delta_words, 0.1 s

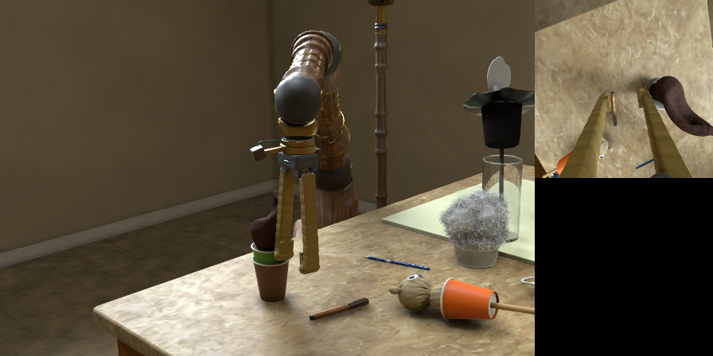R 37 546 1399, -4 100 -3, -53 0 85, 70. Camera 669, -1 26 97, 100 4 0

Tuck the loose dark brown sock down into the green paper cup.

R left 6 away 9 tipaway 0
